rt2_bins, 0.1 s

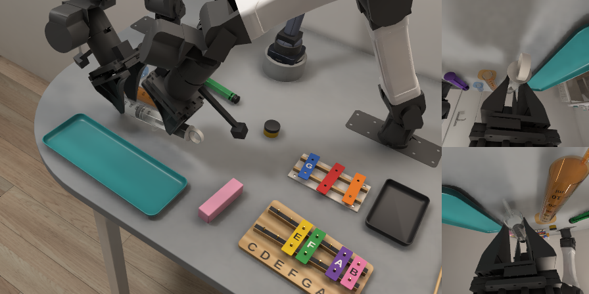R 353 -182 838, 5 64 -77, -100 2 -5, 31. L 355 -58 848, 4 -49 -87, 100 -3 6, 19. Camera 865 327 1486, -60 -33 -73, -55 84 7

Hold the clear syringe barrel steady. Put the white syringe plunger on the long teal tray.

0 132 126 128 126 119 127 184 132 127 128 127 138 129 223
